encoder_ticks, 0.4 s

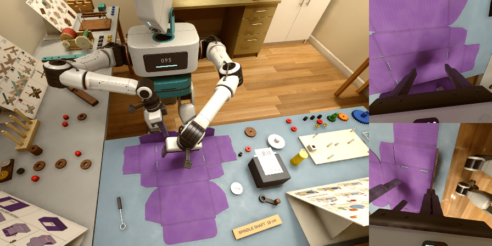R joints 113 31 -105 117 -83 66 -6, 412 -42 57, 18 20 -96, -98 1 -18, 2. L joints 103 3 -108 49 -50 87 44, 522 -10 57, -24 -22 -95, 5 -98 21, 95. Torso joints 230. Base. Camera 879 -30 771, -58 10 -81, 15 99 1
3333,2400,855,3377,1109,2802,1981,2,3218,2081,815,2607,1481,3041,2543,95,230,0,0,2048

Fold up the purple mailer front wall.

3303,2410,891,3290,1242,2852,1868,0,3225,2301,892,2682,1551,3049,2474,100,230,0,0,2048
